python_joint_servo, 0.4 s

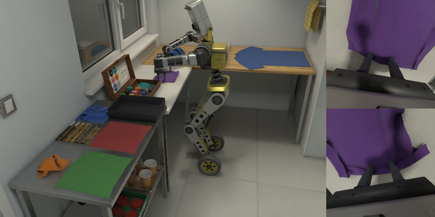R joints 84 56 -99 106 84 -76 -39, 425 -243 13, 0 4 -100, 100 0 0, 46. L joints 82 9 -97 86 83 -81 -11, 420 -26 13, 0 0 -100, -100 -1 0, 44. Torso joints 358. Base. Camera -233 2149 959, 25 -84 -48, -96 -26 -5
right.servo_j([1.459, 0.970, -1.727, 1.841, 1.464, -1.320, -0.682])
right.gripper.move(0.046)
left.servo_j([1.437, 0.152, -1.700, 1.507, 1.444, -1.416, -0.190])
left.gripper.move(0.044)
torso.move(0.358)
base.move(0.000, 0.000, 0.000)

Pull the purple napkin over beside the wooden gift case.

right.servo_j([1.488, 1.011, -1.774, 1.830, 1.478, -1.292, -0.736])
left.servo_j([1.438, 0.149, -1.715, 1.503, 1.445, -1.407, -0.188])
torso.move(0.360)
